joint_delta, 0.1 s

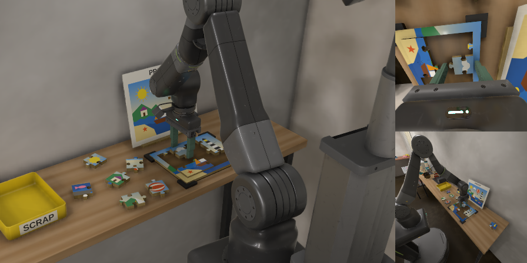R joints 1 45 90 0 45 -99, 548 -75 24, 0 -1 -100, 99 15 0, 66. Torso joints 418. Base. Camera -574 586 822, 73 -47 -49, -51 -86 5

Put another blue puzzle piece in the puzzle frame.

R497484501502511496500 B500500500
